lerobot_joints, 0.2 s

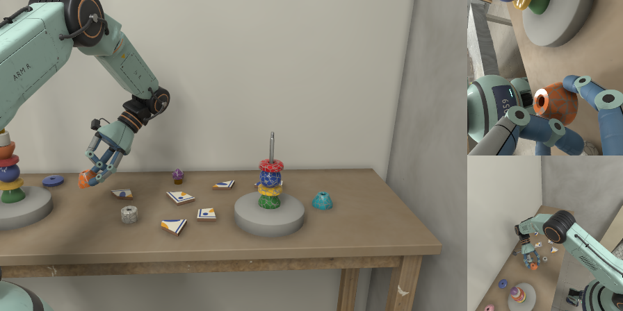R joints 18 54 73 24 94 36, 438 -50 104, -53 57 -63, 21 -63 -75, 49, tips 0 29 102, 31 14 151, -31 14 151. Torso joints 291. Base. Camera -481 -385 514, 93 -2 -37, -2 -100 1
{"j1.pos": 18.1, "j2.pos": 53.9, "j3.pos": 72.8, "j4.pos": 24.0, "j5.pos": 94.5, "j6.pos": 35.6, "grip.pos": 34, "thumb_x.pos": 0.0, "thumb_y.pos": 28.9, "thumb_z.pos": 102.3, "index_x.pos": 31.3, "index_y.pos": 14.1, "index_z.pos": 150.9, "middle_x.pos": -31.1, "middle_y.pos": 13.9, "middle_z.pos": 150.8, "t1.pos": 290.9, "forward.pos": 0.0, "left.pos": 0.0, "turn_left.pos": 0.0}

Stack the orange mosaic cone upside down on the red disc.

{"j1.pos": 15.6, "j2.pos": 48.4, "j3.pos": 70.8, "j4.pos": 10.4, "j5.pos": 95.8, "j6.pos": 48.9, "grip.pos": 24, "thumb_x.pos": 0.0, "thumb_y.pos": 28.8, "thumb_z.pos": 102.3, "index_x.pos": 19.1, "index_y.pos": 12.3, "index_z.pos": 148.5, "middle_x.pos": -18.7, "middle_y.pos": 11.3, "middle_z.pos": 147.8, "t1.pos": 290.8, "forward.pos": 0.0, "left.pos": 0.0, "turn_left.pos": 0.0}
